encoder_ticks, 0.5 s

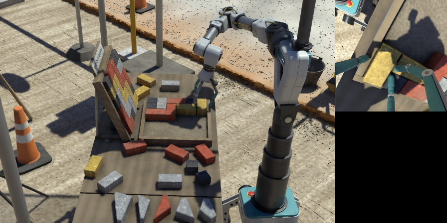R joints 73 66 -84 131 -114 82 -110, 391 -217 917, 23 -2 -97, 97 -8 23, 50, tips 0 -65 200, 12 8 201, -12 7 200. Torso joints 406. Base. Camera 647 1798 2288, -4 -82 -58, -100 5 0
2881,2801,1091,3534,746,2984,800,50,0,-65,200,12,8,201,-12,7,200,406,0,0,2048

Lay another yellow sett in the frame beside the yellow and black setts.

2901,2795,1105,3539,774,3012,804,51,0,-65,200,14,7,197,-14,8,200,406,0,0,2048
